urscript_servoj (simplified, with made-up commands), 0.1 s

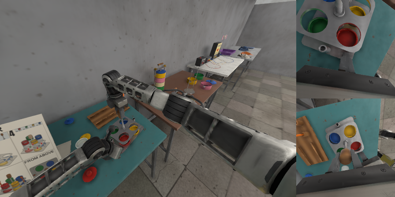R joints 73 -7 -64 49 -122 99 107, 529 41 172, 0 0 -100, -84 -54 0, 31. L joints 27 32 -58 107 -150 68 22, 422 70 19, 38 -29 -88, -61 -79 0, 0. Torso joints 472. Base. Camera 124 -20 560, 78 -18 -59, -23 -97 0
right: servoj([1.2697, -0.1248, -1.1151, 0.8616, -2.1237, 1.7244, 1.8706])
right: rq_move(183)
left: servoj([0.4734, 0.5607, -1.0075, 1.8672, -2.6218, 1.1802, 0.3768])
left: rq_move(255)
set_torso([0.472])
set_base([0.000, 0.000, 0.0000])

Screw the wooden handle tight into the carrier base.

right: servoj([1.2401, -0.1433, -1.0440, 0.8524, -2.2030, 1.7496, 2.3343])
right: rq_move(204)
left: servoj([0.4705, 0.5567, -1.0122, 1.8507, -2.6217, 1.1742, 0.3733])
set_base([0.000, 0.000, -0.0002])
